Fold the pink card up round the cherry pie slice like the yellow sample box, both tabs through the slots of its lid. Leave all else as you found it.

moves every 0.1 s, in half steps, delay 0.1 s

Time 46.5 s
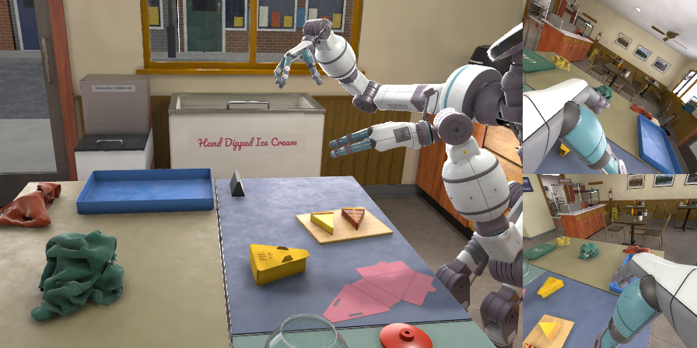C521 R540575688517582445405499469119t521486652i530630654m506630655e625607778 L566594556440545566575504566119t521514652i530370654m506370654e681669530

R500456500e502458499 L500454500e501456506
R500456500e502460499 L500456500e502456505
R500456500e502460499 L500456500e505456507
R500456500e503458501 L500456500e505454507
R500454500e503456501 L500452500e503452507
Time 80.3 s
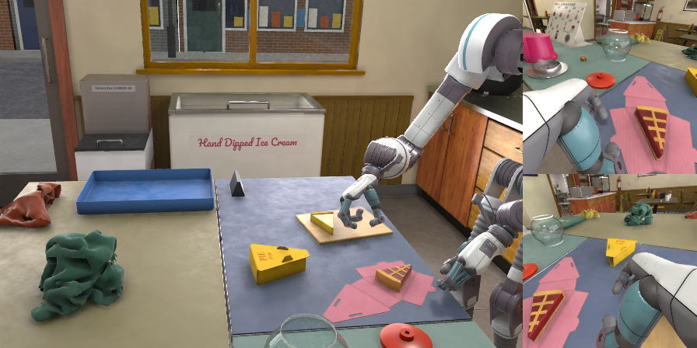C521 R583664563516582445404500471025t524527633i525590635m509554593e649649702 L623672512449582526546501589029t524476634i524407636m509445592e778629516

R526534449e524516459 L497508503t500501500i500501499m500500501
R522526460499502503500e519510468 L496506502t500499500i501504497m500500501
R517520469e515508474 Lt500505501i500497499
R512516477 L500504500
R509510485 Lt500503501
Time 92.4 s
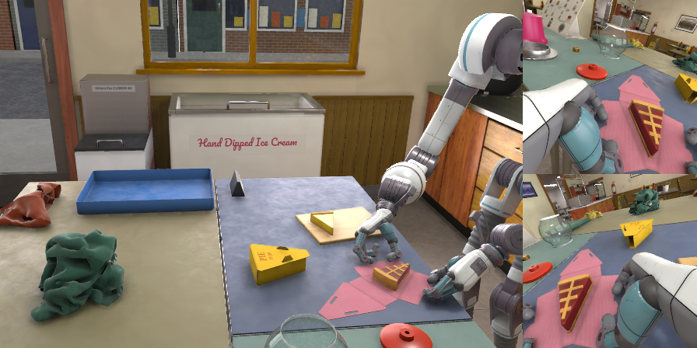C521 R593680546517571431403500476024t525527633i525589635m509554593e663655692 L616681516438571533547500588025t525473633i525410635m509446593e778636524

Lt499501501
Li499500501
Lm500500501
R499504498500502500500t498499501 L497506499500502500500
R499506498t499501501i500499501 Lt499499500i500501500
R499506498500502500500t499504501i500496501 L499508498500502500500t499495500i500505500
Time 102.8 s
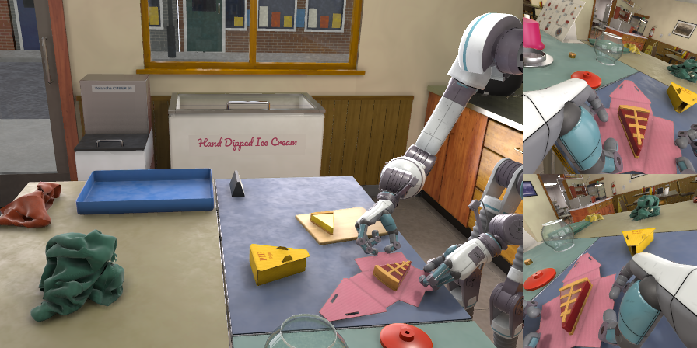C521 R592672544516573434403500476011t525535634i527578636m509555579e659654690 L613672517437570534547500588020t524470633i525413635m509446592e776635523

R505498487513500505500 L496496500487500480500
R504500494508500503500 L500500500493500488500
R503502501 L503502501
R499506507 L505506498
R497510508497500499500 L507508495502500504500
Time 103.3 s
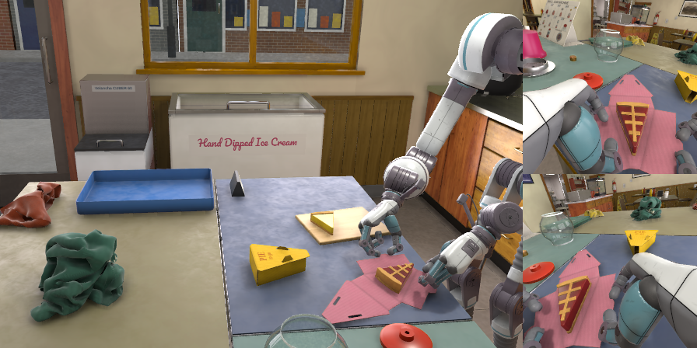C521 R593673543514579440403499476011t525535634i527578636m509555579e658653685 L613673516446579528547501588020t524470633i525413635m509446592e770634519

R497510508 L508512494504500505500
R499510507497500499500 L508514494504500505500
R499510507497500499500 L505510496
R497512508496500500500 L505512498502500504500
R496512506496500500500 L505512498502500504500
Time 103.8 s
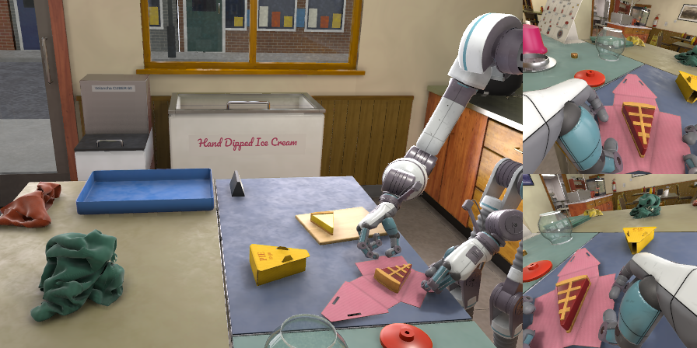C521 R592676545515577438403500476011t525535634i527578636m509555579e659654688 L614675515443577530547501588020t524470633i525413635m509446592e773634520

R498510505497500499500 L505512498502500504500
R501506502497500499500 L501504497
hold
hold
Rt501508497i501490495
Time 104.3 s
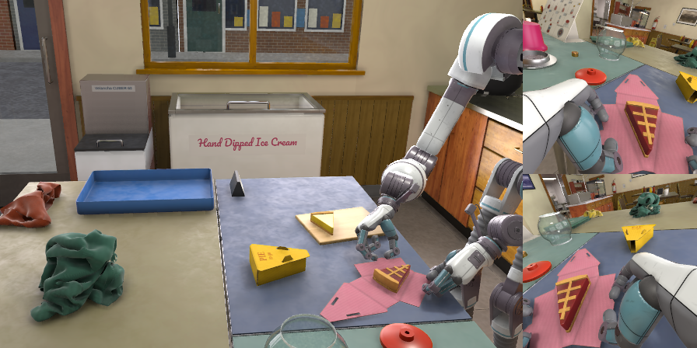C521 R592677545515575436403499476011t525535634i527578636m509555579e660654689 L615677515442575531547501588020t524470633i525413635m509446592e775635521

Lt500502500i500498500
L500500500502500499500t500503500i500497500
L502500499504500500500e501492488
R500498500 L504498498505500502500
R500496500 L507498495507500501500
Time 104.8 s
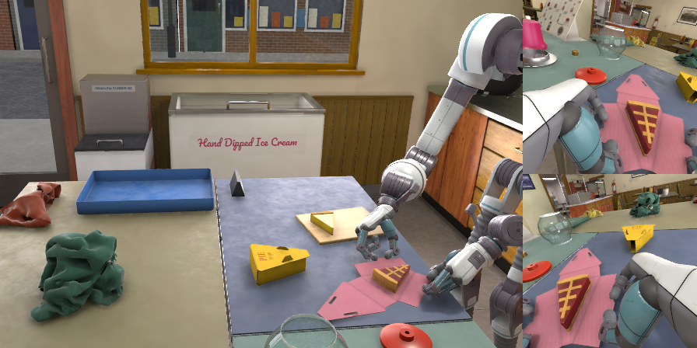C521 R592678545515575436403500476011t525535634i526578636m509555579e660654689 L616677515442574532547499588024t524473633i525411635m509446592e775634520

R498490501503500501500 L508496494509498500500
R500488500504500500500 L508496494512498501500
R500484500504500500500 L507498497512498501500
R500482500505500502500 L507498495510498502500
R499482498 L505500498507500501500
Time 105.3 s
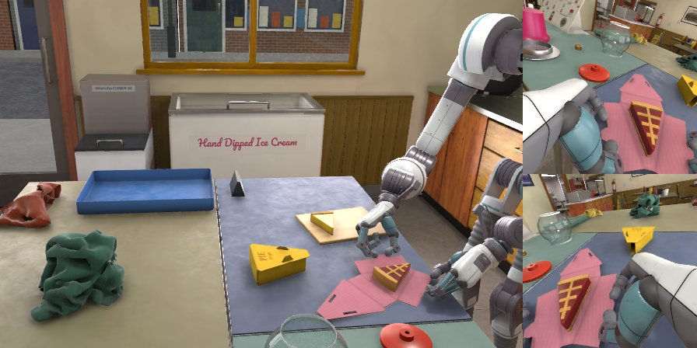C521 R592674545515578439403499476011t525535634i526578636m509555579e659654688 L617676514440570538546491588025t524473633i525410635m509446592e778632519

R500486500503500501500 L504500498
R500490500503500501500
R500494500
hold
hold
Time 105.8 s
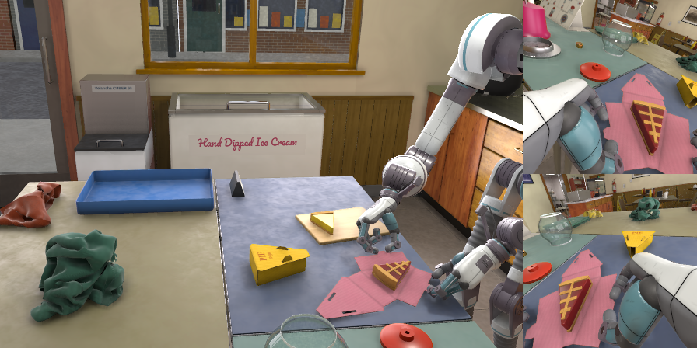C521 R592672545514579440403499476011t525535634i526578636m509555579e658654688 L618676514440569539546490588025t524473633i525410635m509446592e778631518

L500502500
L498504501
L496506502501502502500
L496508500
L495510498501502502500
L495510498502504504500
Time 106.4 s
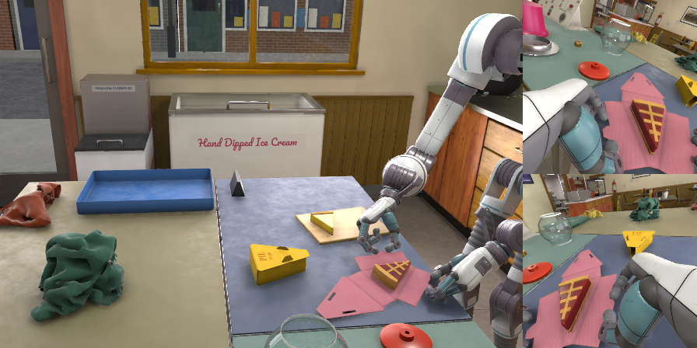C521 R592672545514579440403499476011t525535634i526578636m509555579e658654688 L617678514440569540547490588025t524473633i525410635m509446592e778631518

L496508500
L496504500
L498504501
hold
hold
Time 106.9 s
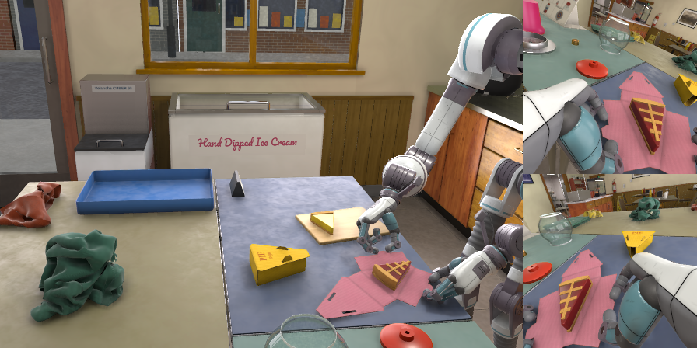C521 R592672545514579440403499476011t525535634i526578636m509555579e658654688 L616679514439568542549491587025t524473633i525410635m509446592e777632518

hold
L498498501
Lt500498500i500502500
Lt500495500i501505500
hold
Li501505500
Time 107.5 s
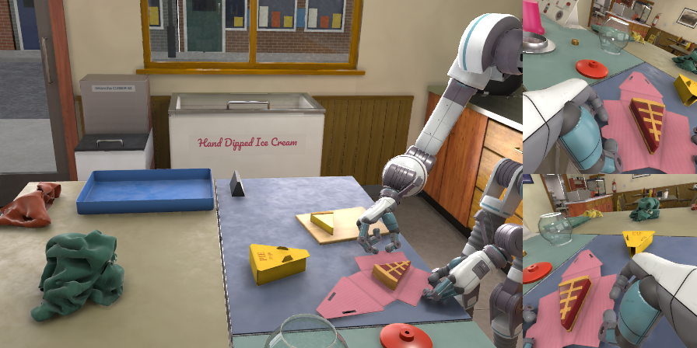C521 R592672545514579440403499476011t525535634i526578636m509555579e658654688 L616679514439568541549491587020t524470633i526414635m509446592e777632518

Lt500498500i500505500
Li500505500
Lt499498500i500505500
Lt500497500i501505500
Lt500496500i500500499
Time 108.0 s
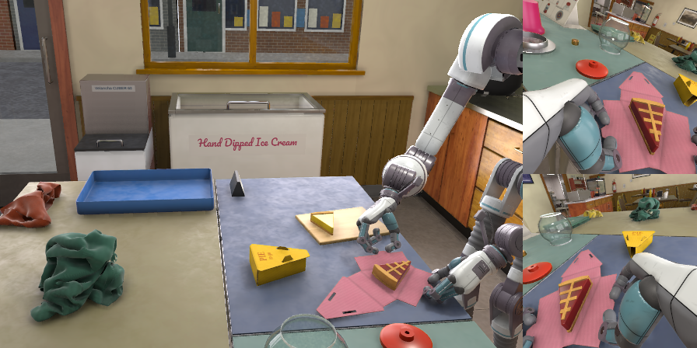C521 R592672545514579440403499476011t525535634i526578636m509555579e658654688 L616679514439568541549491587013t524466633i526421636m509446592e777632518

Lt500501500i500501500
Lt500498499i500504498m500500499
Lt500495498i501508497m500500496
Lt501492497i502510496
Lm500500496
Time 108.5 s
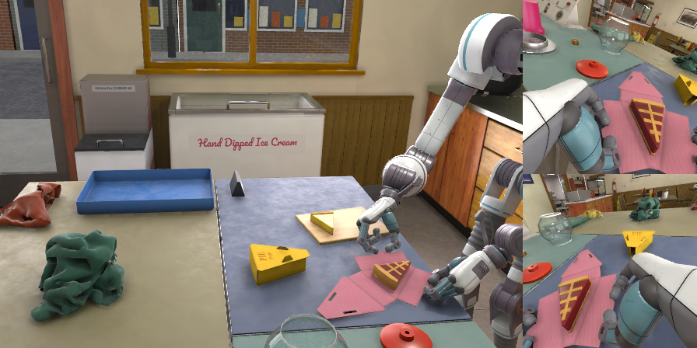C521 R592672545514579440403499476011t525535634i526578636m509555579e658654688 L616679514439568542549491587012t524466633i526422635m509445590e777632518

Lt501491496i502510496m500500496
Lm500500496
Lm500500496
Rt500508497i502489494
R500500500495502498500e499500507 L498498501501500502500m500500496
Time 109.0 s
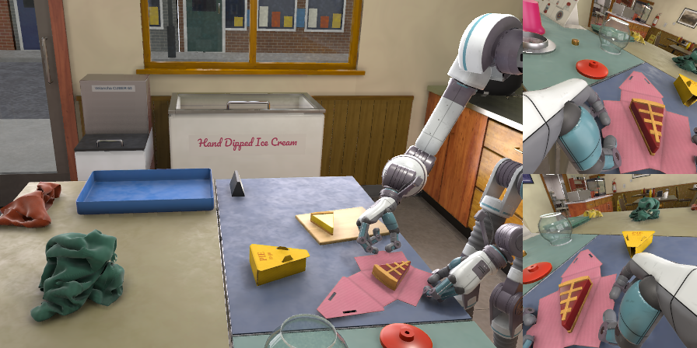C521 R592672545514579440403499476011t525535634i526578636m509555579e658654688 L616679514439568541549491587011t525465634i527422636m509445584e777632518

R501502502490502498500e503500512 L500498500502500504500
R499504503488500497500 L500494500500500504500m500499497
R499504503488500497500 L500490500499500507500
R499506503486500497500 L501490502497500508500
R501508502485500496500 L503490501497500508500
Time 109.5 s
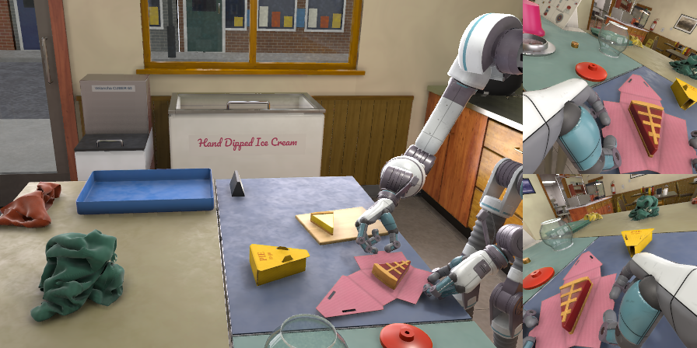C521 R592672546516573433403500477011t524535634i526578636m509555579e659654690 L616677514436565541549493587012t525465634i527422636m509444579e778632519

R501508502482500495500 L501486502498498510500
R499506503481502495500 L501486502499498512500
R499506503486502497500 L501492502500500509500
R501502502490500498500 L499494503498500505500
R501502497496500500500 L496494502
